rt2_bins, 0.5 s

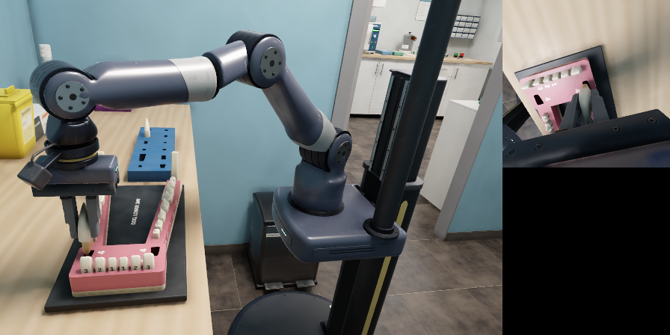R 600 301 109, 0 0 -100, 100 -1 0, 18. Base. Camera 457 803 453, -22 -88 -42, -98 20 8

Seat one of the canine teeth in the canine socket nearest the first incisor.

0 129 129 119 128 128 128 255 128 128 128
